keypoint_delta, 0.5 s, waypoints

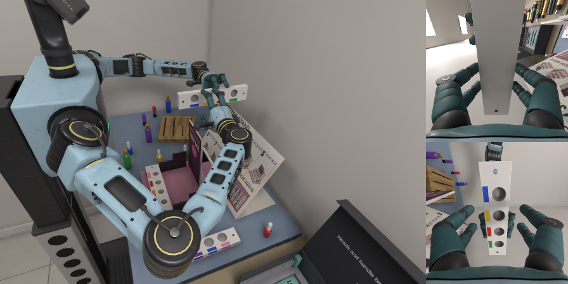R 11 372 682, -38 0 92, 0 -100 0, 74, tips 19 -45 131, 19 45 131, -19 45 131, -19 -45 131. L 54 373 764, 39 1 -92, 0 100 1, 50, tips 18 33 131, 19 -33 131, -19 -33 131, -19 33 131. Base. Camera 767, 4 61 79, 100 -7 0

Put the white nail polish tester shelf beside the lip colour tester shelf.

R485504543499501502499492499t500500500i500500500m500500500r500500500 L500500500500484500500514501t500483496i500525493m500525493r500474493 B500500500
